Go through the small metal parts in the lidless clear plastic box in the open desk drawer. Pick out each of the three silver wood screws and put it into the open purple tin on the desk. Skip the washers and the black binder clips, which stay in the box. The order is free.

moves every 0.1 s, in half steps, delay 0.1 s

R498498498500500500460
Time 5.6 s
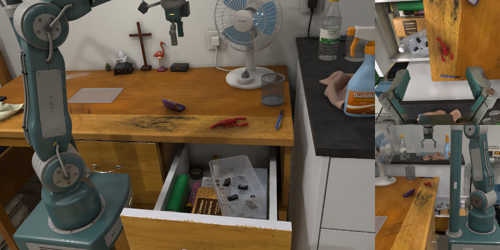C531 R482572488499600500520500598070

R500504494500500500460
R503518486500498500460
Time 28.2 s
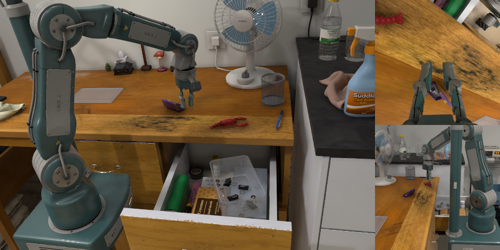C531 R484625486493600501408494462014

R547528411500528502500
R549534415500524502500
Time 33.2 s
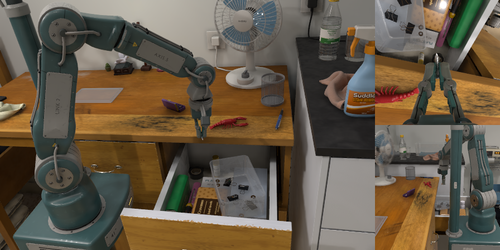C531 R493637461492600502402493484003

R454450579500472498500
R456460583500468498500
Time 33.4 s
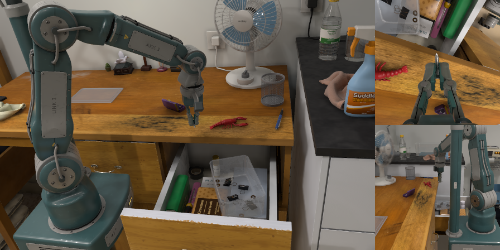C531 R486629471493600501404493474003

R457468589500466498500
R461476593500468498500
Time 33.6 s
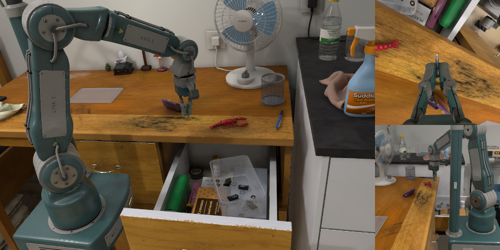C531 R481625481494600500408494462003

R464484598500468498500
R466494598500468498500
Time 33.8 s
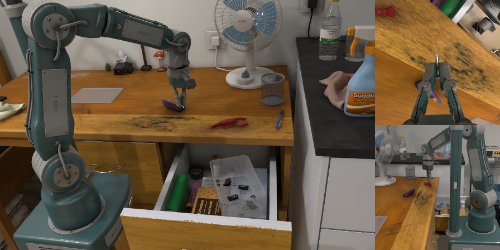C531 R477623492495600499413495451003

R468500598500466498500
R470508598500466500500
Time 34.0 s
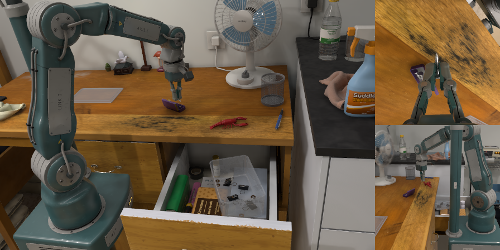C531 R474622503496600498420495441003

R472516598500470500500
R477524587500478498500
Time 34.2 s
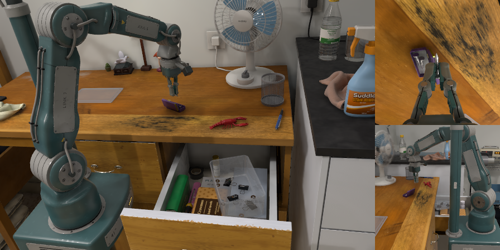C531 R471624514496600496428495431003

R483530571502486498500
R489530543502494500500
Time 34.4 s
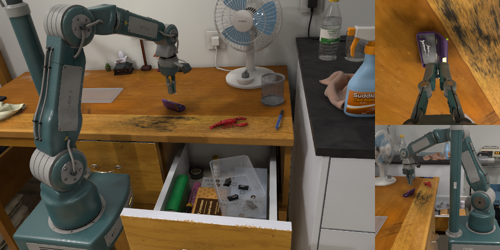C531 R468627523497600496433495426003

R495524518
R498512504
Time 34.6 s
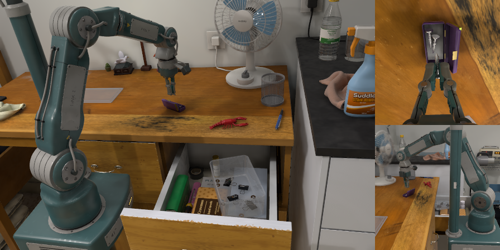C531 R467630527497600496434495425003

hold
hold
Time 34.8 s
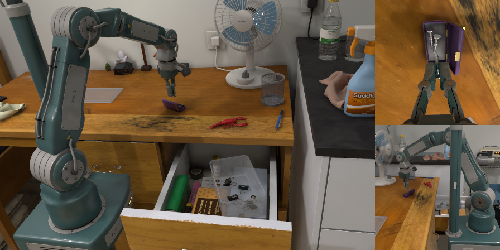C531 R467631527497600497434495425003

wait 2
R500506502
R500516504
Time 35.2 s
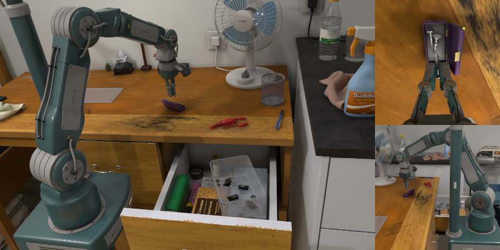C531 R467631527497600497434495425003

R498526504
R498532502500500500500
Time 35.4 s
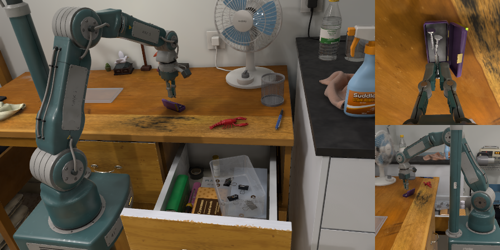C531 R468634528497600496434495425003

R498526500
R498514498
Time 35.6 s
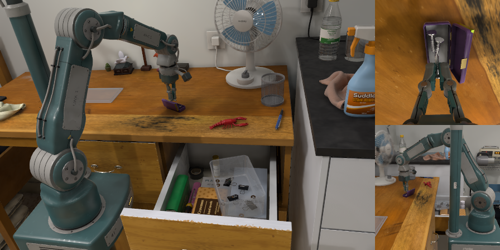C531 R467637528497600496434495425003

R498504498
R498500498500500500510
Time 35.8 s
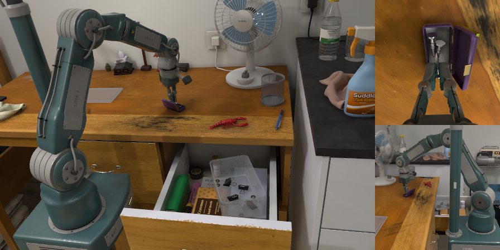C531 R467640528497600496434495425003

R498498498500500500508
hold
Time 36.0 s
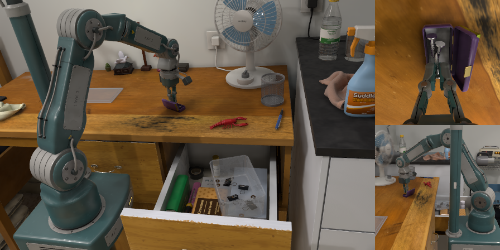C531 R467640528497600496434495425005

hold
hold
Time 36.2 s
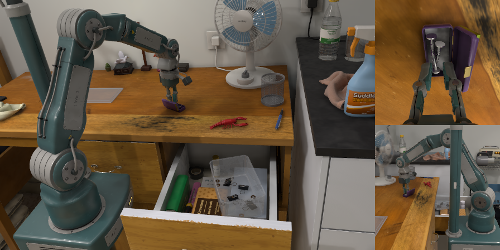C531 R467640528497600496434495425014

hold
R500484498
R498468496
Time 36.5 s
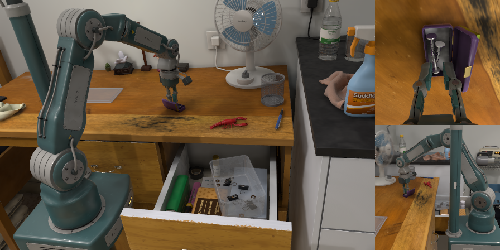C531 R467640528497600496434495425014

R497444486
R494426473500500500540
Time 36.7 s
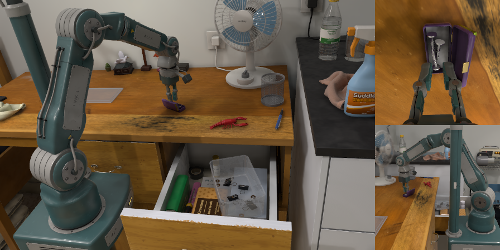C531 R467637528497600496434495425014

R489420457500500500540
R486422443500500500540
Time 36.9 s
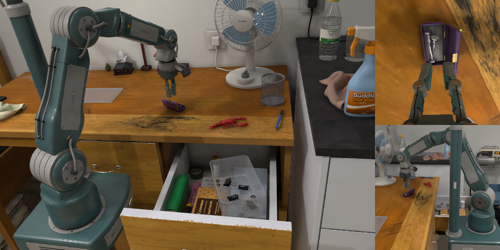C531 R467629525497600496434495425014

R483430433498500500540
R482438426498500500540
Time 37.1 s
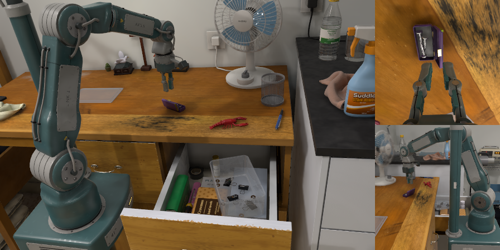C531 R466621519497600497434495425014

R483450431500500500540
R484460441500500500540
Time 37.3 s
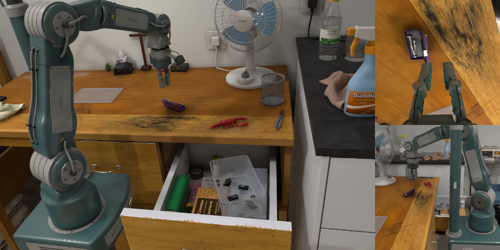C531 R464615514497600496434495425015

R489472457498500502537
R494482473
